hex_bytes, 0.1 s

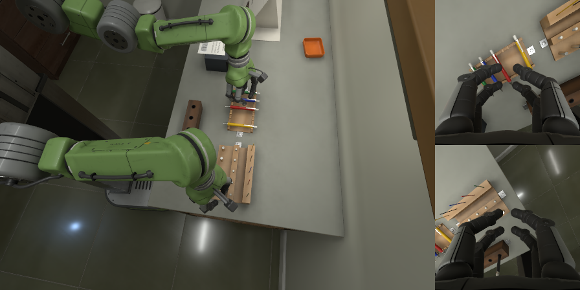R -37 554 80, 11 99 -9, -66 0 -75, 12, tips 18 -15 146, 18 14 147, -18 14 147, -18 -14 147. L 60 598 415, 13 98 -13, -64 -1 -77, 18, tips 19 16 146, 18 -17 147, -18 -17 146, -18 17 147. Base. Camera 716, -4 93 37, 100 5 0

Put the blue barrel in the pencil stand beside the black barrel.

800800800800800800E678008008008008008008008008008008008007E676986B8257576C9DCB800800800800800800800800800800800800800800800
